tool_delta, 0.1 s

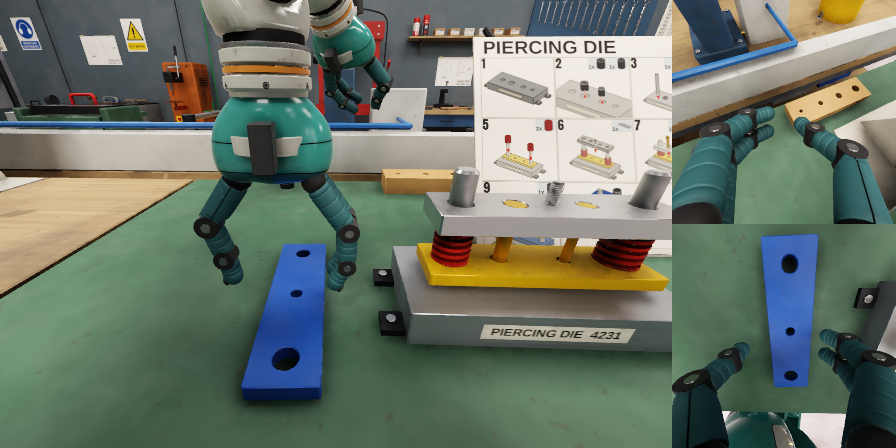R -48 152 218, -1 100 -1, 100 1 4, 78, tips 0 -48 146, 12 47 147, -12 47 147. L 50 21 539, 36 67 65, 87 0 -49, 21, tips 0 20 146, 12 -18 146, -12 -18 147. Base. Head 46 26. Camera 1051, 0 44 90, 100 0 0

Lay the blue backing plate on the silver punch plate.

R506505512500500501491t500505500i500495500m500497500 L500500500500500500501t500500500i500499500m500499500 B500500500 E499500
